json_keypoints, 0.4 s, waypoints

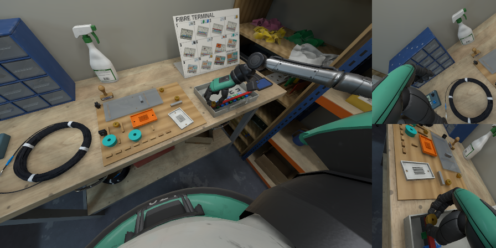R 442 -277 956, -1 0 -100, 47 88 0, 16, tips 14 32 123, 24 64 125, 6 64 125, -9 40 61, -21 40 54. L 361 378 1301, 0 -1 -100, -99 -16 0, 96, tips 15 12 123, 21 -106 124, 4 -106 125, -13 -107 122, -28 -104 102. Base. Head -18 52. Camera 94 -23 1365, 54 -19 -82, -30 -95 2
{"right": {"points": [442.8, -276.4, 1075.6, 433.1, -292.6, 955.7, 450.4, -260.4, 955.5], "thumb": [14.5, 32.3, 123.2], "index": [23.6, 64.1, 124.5], "middle": [6.1, 63.5, 124.7], "ring": [-9.5, 40.0, 60.6], "little": [-20.5, 40.0, 54.4]}, "left": {"points": [360.7, 378.7, 1421.5, 303.7, 368.4, 1301.5, 418.1, 387.4, 1301.5], "thumb": [15.1, 12.0, 123.1], "index": [21.1, -105.7, 124.2], "middle": [4.0, -106.2, 125.3], "ring": [-12.5, -106.9, 121.5], "little": [-28.1, -104.4, 102.2]}, "base": [0.0, 0.0, 0.000], "head": [-0.307, 0.906]}

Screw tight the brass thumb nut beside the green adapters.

{"right": {"points": [441.1, -274.5, 1076.2, 430.1, -277.7, 956.2, 450.1, -269.2, 956.2], "thumb": [16.4, 45.3, 119.6], "index": [22.4, 58.0, 122.7], "middle": [6.0, 56.0, 121.9], "ring": [-9.9, 41.0, 56.7], "little": [-21.1, 41.0, 51.1]}, "left": {"points": [360.8, 378.7, 1421.5, 303.8, 368.4, 1301.5, 418.2, 387.4, 1301.5]}}
